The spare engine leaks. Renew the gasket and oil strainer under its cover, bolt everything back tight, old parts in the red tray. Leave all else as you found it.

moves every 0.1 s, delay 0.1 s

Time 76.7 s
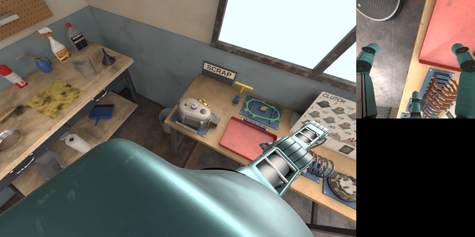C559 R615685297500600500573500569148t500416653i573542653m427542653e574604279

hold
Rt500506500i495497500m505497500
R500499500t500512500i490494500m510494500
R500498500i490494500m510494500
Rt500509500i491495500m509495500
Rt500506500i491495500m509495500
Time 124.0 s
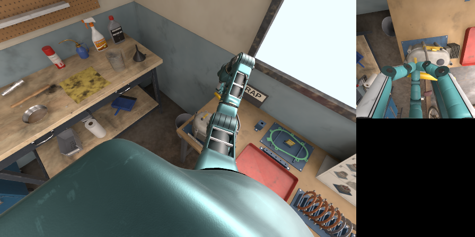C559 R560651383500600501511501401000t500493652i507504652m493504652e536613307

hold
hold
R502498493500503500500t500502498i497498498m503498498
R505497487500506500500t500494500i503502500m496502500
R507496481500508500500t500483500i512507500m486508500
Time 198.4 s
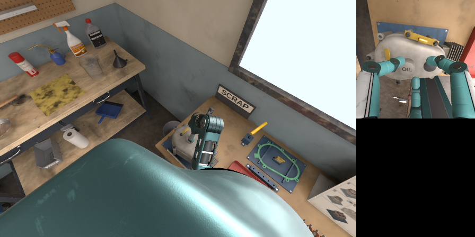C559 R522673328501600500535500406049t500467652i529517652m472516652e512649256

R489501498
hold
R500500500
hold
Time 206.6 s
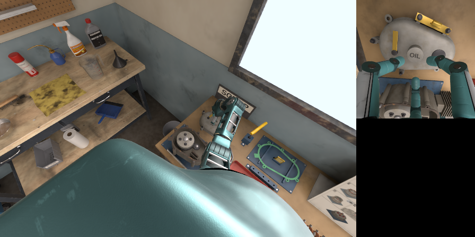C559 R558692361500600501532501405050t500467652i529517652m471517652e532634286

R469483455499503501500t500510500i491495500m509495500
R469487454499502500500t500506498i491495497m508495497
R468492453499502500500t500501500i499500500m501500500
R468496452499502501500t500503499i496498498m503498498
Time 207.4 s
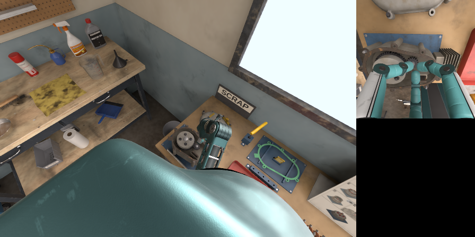C559 R533683325500600501526501403005t500487649i508505648m491505647e512650251

R481502471499501500500t500495502
R488501482
R495501492
hold
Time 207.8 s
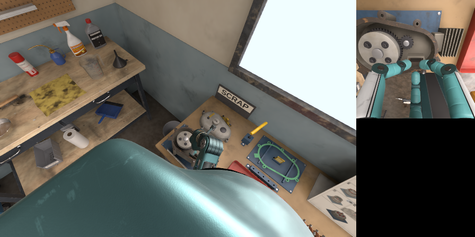C559 R524684312500600501525500403021t500480652i516509652m484509652e506650238

hold
R500500501
hold
R500502500
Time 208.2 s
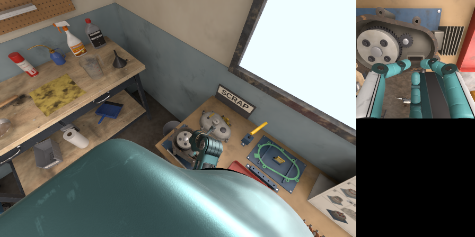C559 R524684311500600500525500403023t500480652i517510652m483510652e506650237

R500509500
R500516500
R500521499500501500500
R500521499
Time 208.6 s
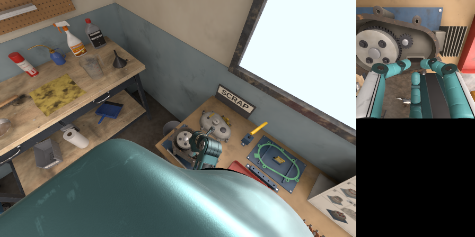C559 R524687312500600500525500403023t500480652i517510652m483510652e506650236

R500519499
R499513500
R500507500
hold
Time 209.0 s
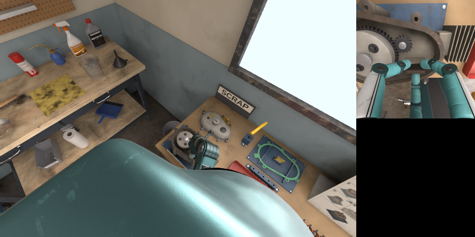C559 R524695311500600500524500403023t500480652i517510652m483510652e505650234

hold
R500499500t500505500i496498500m503498500
Rm504498500
Rt500505500i496497500
Rt500504500i496498500m504498500
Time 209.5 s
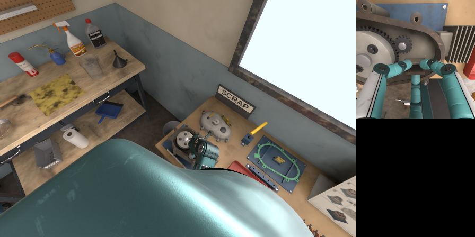C559 R524695311500600500524500403018t500483653i515509653m485509652e505650233

Rt500506497i492496496m507496496
Rt500513493i483490490m517490490
Rt500514492i482490488m519489488
Rt500511494i485492490
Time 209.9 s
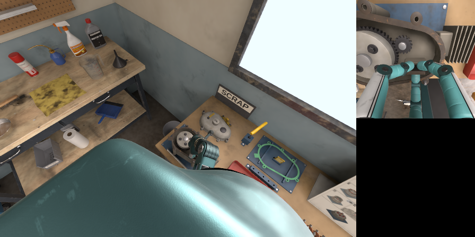C559 R524695311500600500524500403008t500489651i510506651m487507652e505650233

Rt500508496i488493492m520488487
Ri488494493
Ri488494493
Ri488494493m519489488
Ri488495493
R500500501i488495493
R501500501i488496493
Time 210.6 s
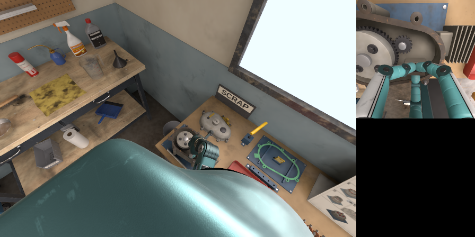C559 R524695311500600500524500403004t500492650i507504650m487507652e505650234

R501500501i488496493
Ri488496493
Rt499508496i486495492m521488487
R500499501t499508496i487496492
R500492501t499508496i487496492
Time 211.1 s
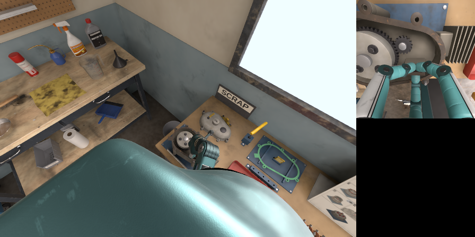C559 R524695312500600500524500403004t500492650i507504650m487507652e505650234

R501483500t499507496i487497493m520488487
R501474500t499506497i488498494
R501470500t499506497i488498494m519489488
R508470494500502500500t499506497i489499494
